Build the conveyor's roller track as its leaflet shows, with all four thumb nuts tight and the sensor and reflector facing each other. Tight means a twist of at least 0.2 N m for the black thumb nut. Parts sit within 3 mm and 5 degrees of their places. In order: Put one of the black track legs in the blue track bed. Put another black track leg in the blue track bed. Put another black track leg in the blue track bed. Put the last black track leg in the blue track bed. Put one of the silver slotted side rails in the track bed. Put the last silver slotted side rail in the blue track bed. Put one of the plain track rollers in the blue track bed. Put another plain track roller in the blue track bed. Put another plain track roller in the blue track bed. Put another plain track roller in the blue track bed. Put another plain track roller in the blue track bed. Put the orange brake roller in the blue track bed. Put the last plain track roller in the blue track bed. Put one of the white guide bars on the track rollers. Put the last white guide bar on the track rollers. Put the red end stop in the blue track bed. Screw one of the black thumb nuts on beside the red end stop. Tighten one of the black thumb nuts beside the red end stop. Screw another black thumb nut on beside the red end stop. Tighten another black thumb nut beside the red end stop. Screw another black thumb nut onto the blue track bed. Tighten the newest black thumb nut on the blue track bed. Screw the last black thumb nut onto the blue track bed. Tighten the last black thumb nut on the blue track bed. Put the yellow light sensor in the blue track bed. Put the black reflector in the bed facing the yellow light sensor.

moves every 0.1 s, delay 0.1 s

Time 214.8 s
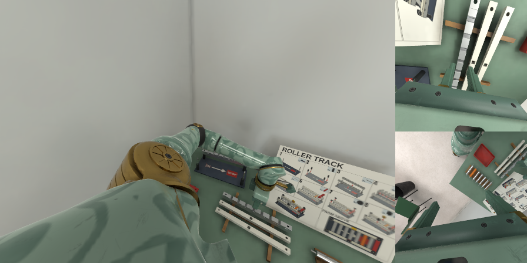C532 R591527217500600500468500595110e575495150 L562643332499600500448500415029e497572358 E572532

L500528501
L499526500
L500521500
L500512500
hold
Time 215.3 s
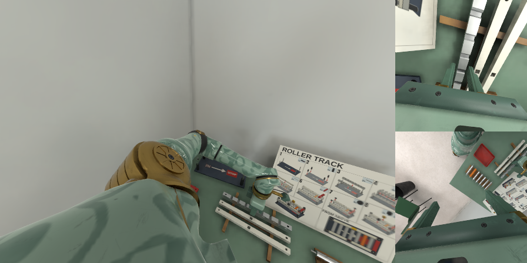C532 R591527217500600500468500595110e575495150 L562656332499600500448499415029e498578356 E572532

hold
L500499500500500500471
hold
hold
hold
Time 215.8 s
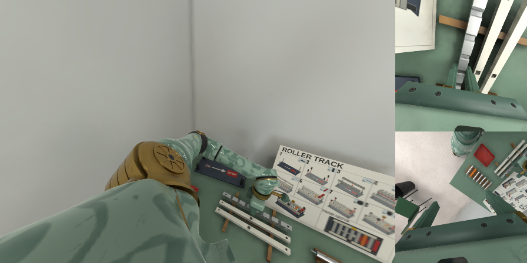C532 R591527217500600500468500595110e575495150 L562656332499600500448500415018e498578356 E572532

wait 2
L499489500
L498477501
L494466510500499499500
L487460521500498500500
L478465534500497500500
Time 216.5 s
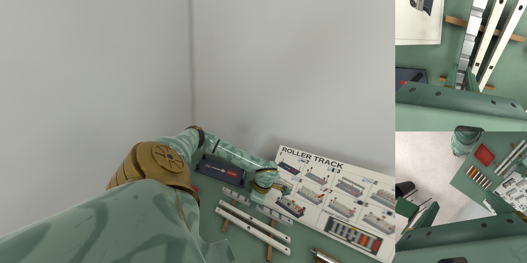C532 R591527217500600500468500595110e575495150 L560646335500600500449500414018e496574358 E572532

L473474543500497500500
L470479547500496501500
L470479547500496501500
L469479547500496500500
L469479547500496500500
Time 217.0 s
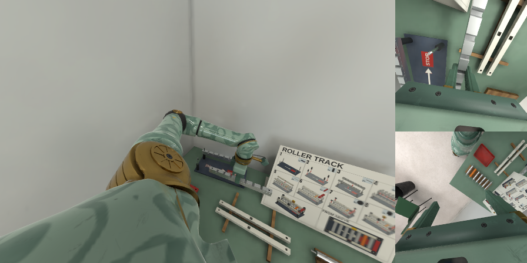C532 R591527217500600500468500595110e575495150 L545633357500600499454499411018e478560363 E572532

L470480547501496500500
L471482545501496500500
L476490537
L483500526500498501500
L492506513
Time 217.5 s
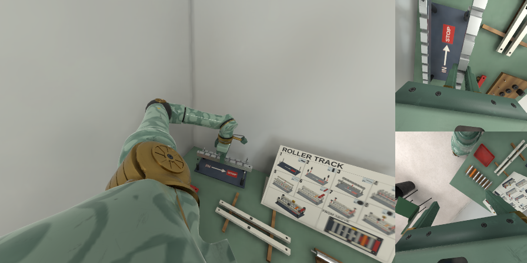C532 R591527217500600500468500595110e575495150 L531625380500600500459500409018e465549363 E572532

L497505504
L500502500
hold
hold
hold
L500504499
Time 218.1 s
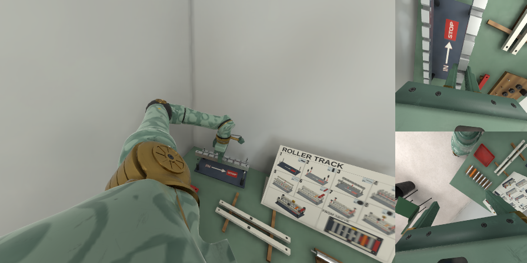C532 R591527217500600500468500595110e575495150 L529628382499600500460499408018e465549363 E572532

L500508498500500499500
L499510499
L499509499
L500509499
L500509499
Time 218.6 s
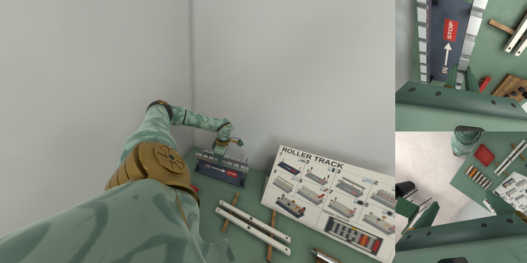C532 R591527217500600500468501595110e575495150 L529632382500600500460500408018e465550363 E572532

L500510500
L499513500
L500522500
L500532500
L500521500
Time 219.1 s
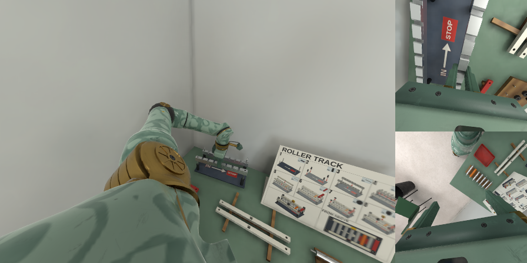C532 R591527217500600500468500595110e575495151 L530639382500600500460500408018e468553363 E572532

L500510499
L500503499
hold
L500500500
hold
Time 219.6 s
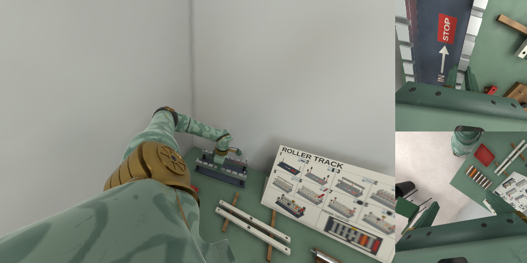C532 R591527217500600500468500595110e575495150 L529646382500600500460500408018e469556363 E572532

L500500500500500499511
hold
hold
L499500500500500500500
hold
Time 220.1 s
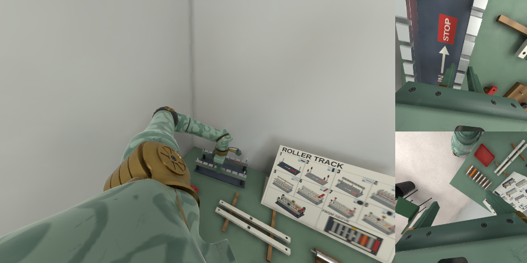C532 R591527217500600500468500595110e575495150 L530646382500600500460500408029e469556363 E572532

hold
hold
L500490500
L502480498
L511475487
L522476475500501500500
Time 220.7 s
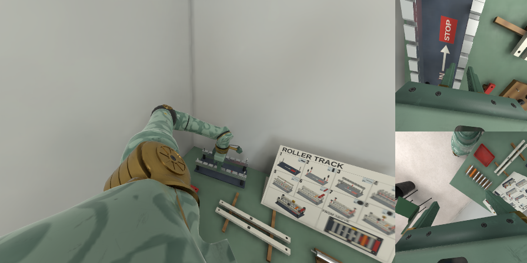C532 R591527217500600500468501595110e575495150 L530641381500600500460500408029e468555363 E572532

L531486466500502500500
L537497461
L539502458500502500500
L539502457
L539501457500502500500e537516496
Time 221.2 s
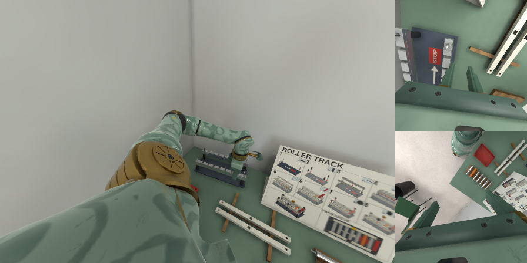C532 R591527217500600499468501595110e575495150 L548636362500600500457500410029e477560363 E572532

L538502457
L538502457500502500500
L538502457
L539502457500502500500
L539502457
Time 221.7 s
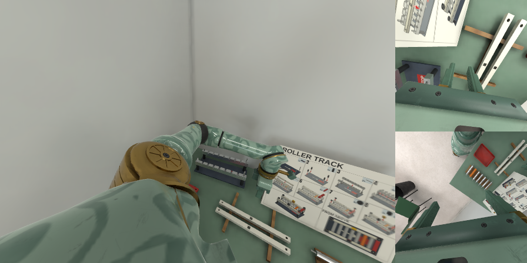C532 R591527217500600499468501595110e575495150 L569638339499600500455500411029e499569359 E572532

L538501458500502499500
L538501458499502499500
L538501457499502499500
L538502457500502500500
L538502457500502500500
